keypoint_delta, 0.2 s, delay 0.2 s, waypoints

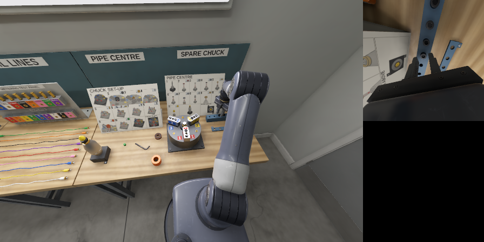R 274 631 597, 0 100 -1, 57 -1 -82, 28. Base. Head -5 50. Camera 699, 0 77 64, 100 0 0

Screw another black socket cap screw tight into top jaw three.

R501510499515500480486501525 E497498
